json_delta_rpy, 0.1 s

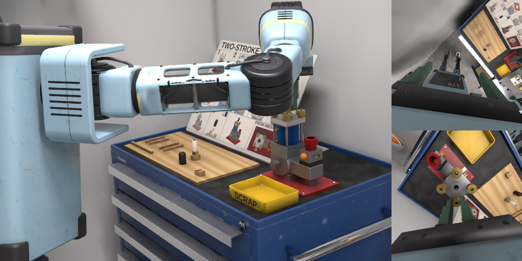R 395 -539 176, 0 0 -100, -40 91 0, 18. L 361 -11 478, 0 0 -100, 0 -100 0, 110. Base. Camera -997 -889 558, 88 37 -29, 37 -93 -6

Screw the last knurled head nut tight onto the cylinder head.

{"right": {"position": {"x": -0.5, "y": 0.0, "z": -0.2}, "rotation": {"roll": -0.1, "pitch": -0.1, "yaw": -11.8}, "grip": 0.08}}
